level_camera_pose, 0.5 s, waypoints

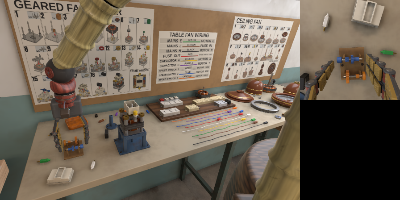R -275 413 510, 0 100 -1, -91 0 -41, 76. Camera 459, 2 41 91, 100 -4 0
R431603377500600499409500459076

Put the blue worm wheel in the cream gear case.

R431606377500600500409499459076
